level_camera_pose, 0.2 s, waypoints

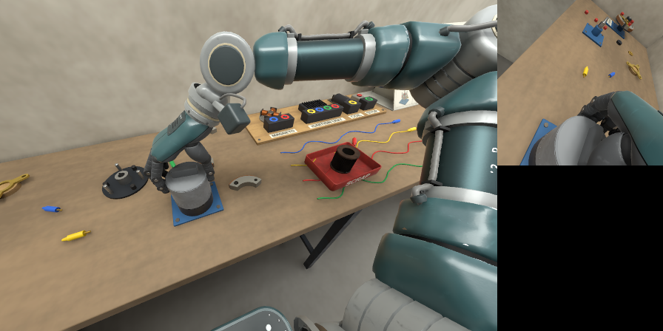R -123 264 222, 0 100 -1, -96 -1 -29, 72, tips 15 3 125, 22 89 125, 4 91 125, -13 86 122, -27 87 109. Base. Head -20 45. Camera 352, 0 71 71, 100 0 0
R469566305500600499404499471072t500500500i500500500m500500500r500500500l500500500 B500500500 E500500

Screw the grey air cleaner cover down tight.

R469566306499600500401499514057t501539495i498477498m500486498r501494500
